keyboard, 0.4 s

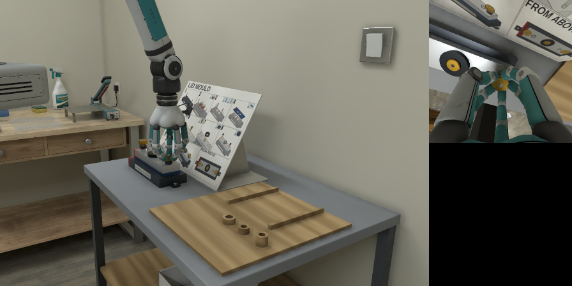R -131 328 1081, 0 100 0, 2 0 -100, 23, tips 0 -20 146, 18 -11 146, 15 13 146, -9 18 146, -19 -2 146. Base. Camera 413, 0 26 97, 100 -1 0

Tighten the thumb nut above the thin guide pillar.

> q4 x15 index 0 4 0 middle -1 1 0 little 1 -3 0
